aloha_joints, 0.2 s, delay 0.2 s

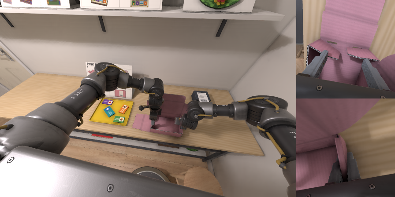R joints 75 21 -112 104 -62 -46 -12, 514 -152 33, 45 -1 -89, 0 -100 2, 9. L joints 83 5 -107 87 -72 -7 84, 486 46 76, 0 0 -100, 100 1 0, 73. Torso joints 807. Base. Head 11 49. Camera 124 15 701, 65 13 -75, 19 -98 0
[1.442, 0.084, -1.868, 1.526, -1.259, -0.116, 1.458, 0.66, 1.310, 0.373, -1.947, 1.820, -1.086, -0.809, -0.202, 0.08, 0.807, 0.000, 0.000, 0.000, 0.196, 0.850]

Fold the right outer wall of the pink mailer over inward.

[1.488, 0.095, -1.896, 1.601, -1.248, -0.105, 1.471, 0.69, 1.307, 0.390, -1.946, 1.833, -1.059, -0.821, -0.220, 0.05, 0.810, 0.000, 0.000, 0.000, 0.195, 0.850]
